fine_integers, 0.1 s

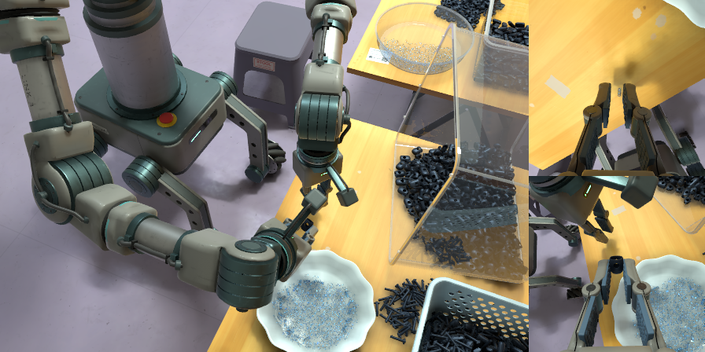R 564 -260 131, -3 75 -67, 97 -14 -19, 14. L 534 -143 40, 4 -2 -100, -57 -82 -1, 14. Camera 737 -632 841, -32 50 -81, 86 50 -3
56436,-25951,13108,-18714,-14839,-6359,1394,53409,-14326,4002,29931,-9307,717,1373

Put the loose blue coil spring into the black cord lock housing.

56434,-25964,13077,-18733,-14859,-6364,6,53263,-14614,2609,29784,-9690,827,1372
